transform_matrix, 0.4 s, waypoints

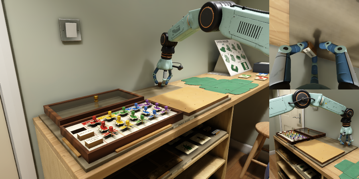R 663 -242 36, 18 0 -98, 18 98 3, 41, tips 0 -30 146, 22 12 145, -26 17 146. Base. Camera -35 561 291, 74 -62 -27, -65 -76 -3
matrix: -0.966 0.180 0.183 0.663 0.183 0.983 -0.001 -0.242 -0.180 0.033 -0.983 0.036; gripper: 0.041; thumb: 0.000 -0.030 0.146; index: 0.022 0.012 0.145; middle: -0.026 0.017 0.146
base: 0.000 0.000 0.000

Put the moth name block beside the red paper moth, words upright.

matrix: -0.933 0.312 0.182 0.663 0.312 0.950 -0.026 -0.241 -0.181 0.033 -0.983 0.037; thumb: 0.000 -0.029 0.147; index: 0.024 0.014 0.146; middle: -0.025 0.013 0.146
